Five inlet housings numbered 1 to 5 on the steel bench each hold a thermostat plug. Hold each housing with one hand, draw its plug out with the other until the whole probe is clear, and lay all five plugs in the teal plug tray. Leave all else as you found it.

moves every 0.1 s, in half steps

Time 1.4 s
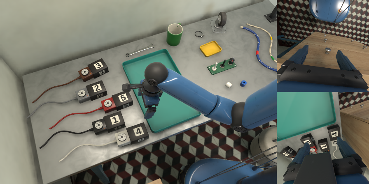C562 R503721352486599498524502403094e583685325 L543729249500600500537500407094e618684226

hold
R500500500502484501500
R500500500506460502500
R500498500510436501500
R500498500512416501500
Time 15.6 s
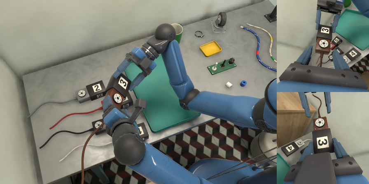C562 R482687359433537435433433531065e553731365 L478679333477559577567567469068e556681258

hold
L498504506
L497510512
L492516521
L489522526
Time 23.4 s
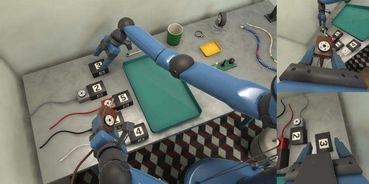C562 R448740421440574472458500591077e539691380 L470679317476559577567567469054e553677248

R500462500e502470499 L502500499e505488497
R500462500e501470498 Le505488497
R500464500500500500500e502470499 Le507486498
R500464500e502468499 Le507484498
R502466499e501466498 Le507484498
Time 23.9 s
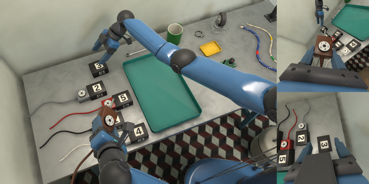C562 R448730421439574472458500591077e540683380 L470679317476559577567567469054e555674247

R502460499e500464500 Le507482498
R500460500e500462500 Le507482498
R500462500e500464500 Le507480498
R500464500e500464500 Le507480498
R500464500e500464500 Le507480498
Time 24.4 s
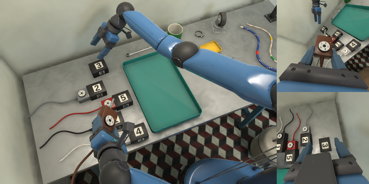C562 R448720421439574472458500591077e540672380 L470679317477559577567567469054e557669247

R502464501e500466500 Le507478498
R502462501e502464501 Le507476498
R500462500e500462500 Le507476498
R501464498e500464500 Le504476499
R501478498e501482498 Le502486499
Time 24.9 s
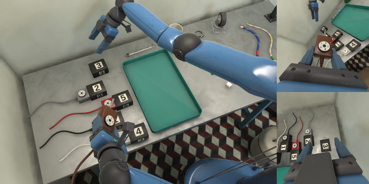C562 R448710421440575472458500591077e539663380 L470679317476559577567567469054e558664246

R500480500e502476499 L500498500e504478499
R500472500e500464500 Le504472499
R502474501e500462500 Le504474499
R502478499e500472500 L502496499e504480499
R502480501e500482500 Le502486499
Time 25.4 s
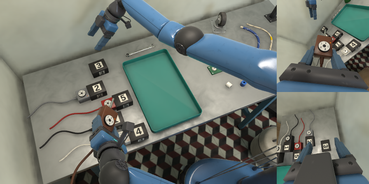C562 R449704421439574472458500591077e540654380 L470679317476559577567567470054e559657246

R500486500e500488500 Le502490501
R500490500e502490501
R500494500
hold
hold
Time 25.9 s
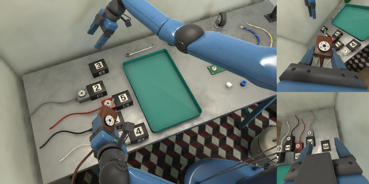C562 R449702421440575472458500591077e539652380 L470679317476559577567567469054e559656246

hold
R501496498500500500490 L502498501
R505498491502498501500 L505508504499500498500
R515500477506496502500 L512520509495498495500
R524502459510492503500 L522536516492498492500
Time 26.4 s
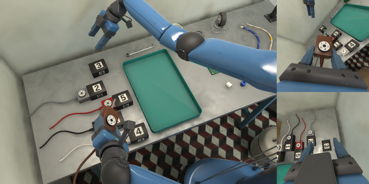C562 R451702418440575473456497590067e541659378 L472683318478561576570565468054e560657247

R532502442512488503500 L531552523489496489500
R542502429514484502500 L538568529487496486500
R548504416516482502500 L545580533486494484500
R551504412518482503500 L545580531484494483500
R552504408518480501500 L540570529483494485500
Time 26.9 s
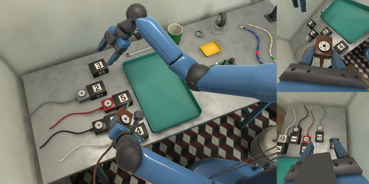C562 R463703397442578476444482581067e551683362 L483703327484574565579549464054e564660253

R551504410518478501500 L529552522489496489500
R549504410518478503500 L519534513493496494500
R551504410518480503500 L511516507497498497500
R552504408518480501500
R552504408516478500500 L501496498
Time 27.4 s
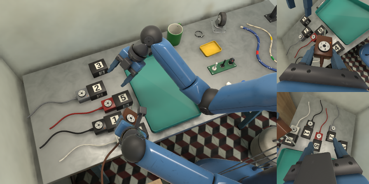C562 R477704372444581480430468564067e563698345 L487710330486578561582543464054e566659257

R549506410516478500500
R549506410518478501500
R551504410516478500500
R550504416515480500500
R543504425515482500500
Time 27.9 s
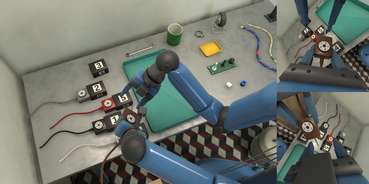C562 R490705348447583483420458544067e576705331 L487710330486578561582543464054e566659257

R532502442511486499500
R521500462506490500500
R511502482
R504500495
R500500500501500498500
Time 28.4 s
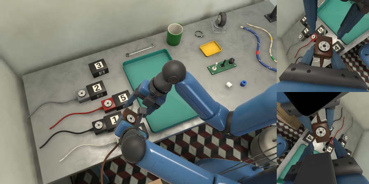C562 R494705341448584484418457537067e581707327 L487710330486578562582543464054e566659257

hold
R501500498500500500500
hold
R502498501
hold
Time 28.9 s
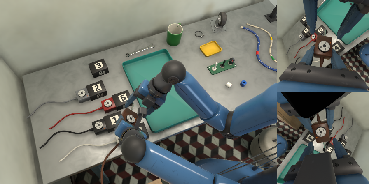C562 R494705341449584484418457537067e581707327 L487710329486578562582543464054e566659257

R500502500
R494510498
R489520495
R481534493
R477540492
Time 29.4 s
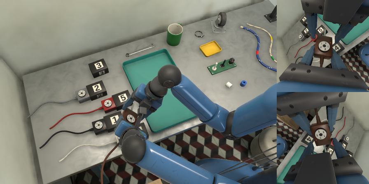C562 R491711340449585484418457537067e582707326 L487710330486578561582543464054e566659257

R481532495
R488520497
hold
hold
R500498500500500500460
R500500500500500500460
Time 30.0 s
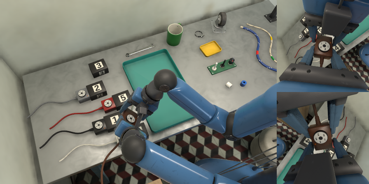C562 R489715339449584484418457537067e583707325 L487710330486578562582543464054e566659257

R500500500500500500460
hold
hold
R502498499500500500490
R502498499500500500490 L500498500500500500513
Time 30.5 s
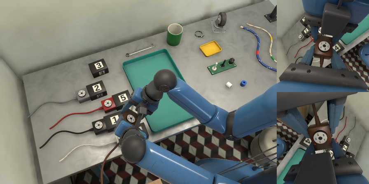C562 R488715339449585484418457537055e583707325 L487710329487578562582543463054e566659257

R501498498500500500490
hold
hold
hold
R502498501
hold
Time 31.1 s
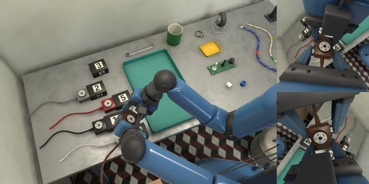C562 R488715339449585485418457537055e583707325 L487710330486578562582543464067e566659257

L504494495
L503484488
R504502507502498499500 L506470477
R511506520505494497500 L511456466
R524512540508490494500 L516456473502506499500
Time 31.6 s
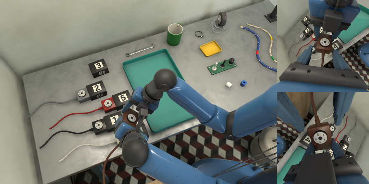C562 R490716341450585485416457534055e583707325 L488703325486578561582543464067e568665254

R539522561513486489500 L520466487507510496500
R549528578517482484500 L526476503510514492500
R553532587520480481500 L533484517515520492500
R554534589520478481500 L532488525517522492500
R556534590518478480500 L529492524516518494500
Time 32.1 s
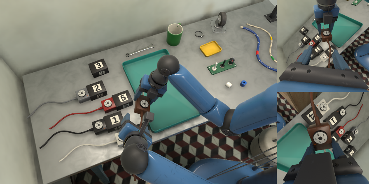C562 R503724362465593492407467512055e582707329 L495697326500571571579543456067e567666252

R559532589518478480500 L522494518512514495500
R558530590518476480500 L516498511507510496500
R556532590516476479500 L509498505505504497500
R555534588514476479500 L504498501
R554536585514478479500
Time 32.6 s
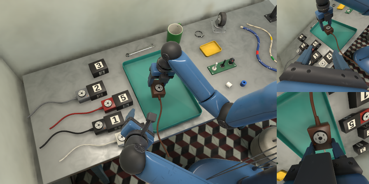C562 R518734387485599500402485486055e581706336 L499697329508566575577544454067e567665252

R552538583514478479500
R540542565511482482500
R527546545505488489500
R516552525504494495500
R506558508
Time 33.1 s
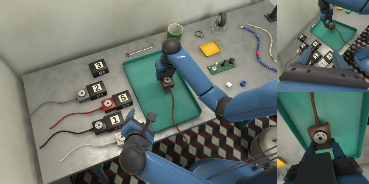C562 R528747403497600506404499472055e580705340 L499697329508566575577544454067e567665252

R501550498
R501534498
R501518498
hold
R500500500
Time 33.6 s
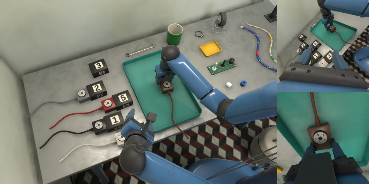C562 R528755402498600507404500472055e582705338 L499697329508566575577544454067e567665252

hold
R500498500500500500510
R500498500500500500507
hold
hold
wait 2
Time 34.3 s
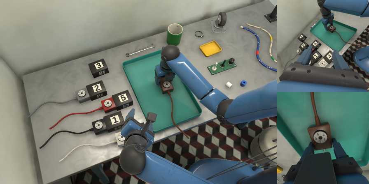C562 R528755402498600507404500472062e582705338 L499697329508566575577544454067e567665252

hold
R500490500
R500476500500500500515
R499460498500502500500
R495446496499504502500
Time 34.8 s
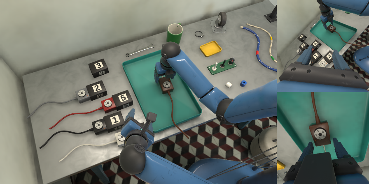C562 R528748402497600507404499473075e581705339 L499697329508566575577544454067e567665252

R481448495496510505500
R465464492494518509500
R452480493491526512500
R444492491490532514500
R441498490488534513500
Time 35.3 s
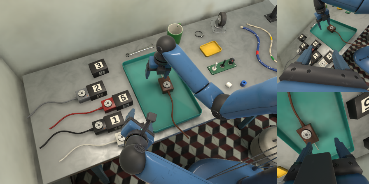C562 R516741400488599501401488496077e577703343 L499697329508566575577544454067e567665252

R441498490488532515500
R440498492486532515500
R441498490486532515500
R441498490486532513500
R441500490484532512500
